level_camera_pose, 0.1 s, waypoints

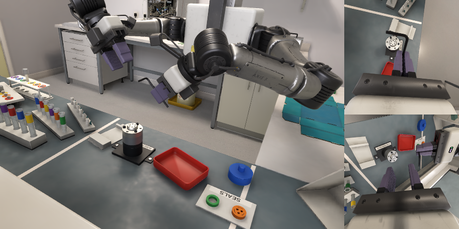R -125 161 602, 52 80 -28, 70 -60 -39, 34. L -17 221 537, -61 72 33, 47 0 88, 3. Base. Camera 414, 3 46 89, 100 -6 0
R469540400552580472570440461034 L496555384439572533547500588003 B500500500

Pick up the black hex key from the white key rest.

R483542391558575469566434464034 L496555384438571534548500588000 B500499500
